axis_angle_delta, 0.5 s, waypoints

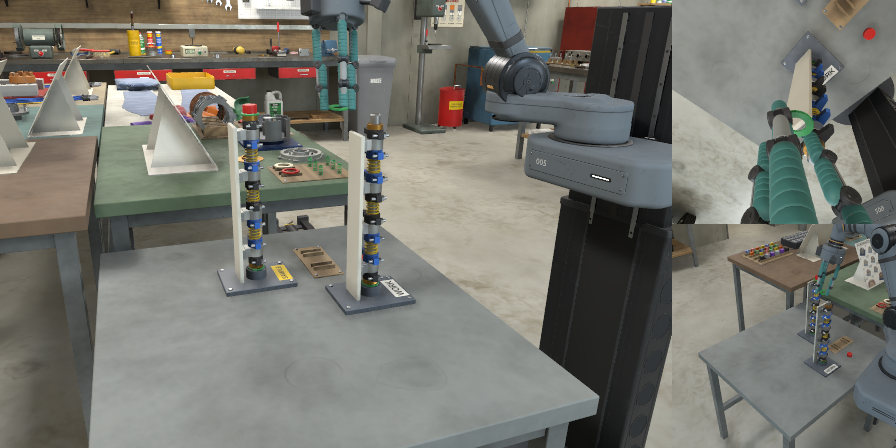R 514 -190 392, 9 25 -96, -28 -92 -27, 42. Base. Camera 1031 709 529, -47 -82 -34, -87 49 1

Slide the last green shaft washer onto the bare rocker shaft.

position: -4.5 2.0 0.9; rotation: 0.94 -0.17 -0.28 6.0; gripper: 3.6
base: 0.0 0.0 0.0
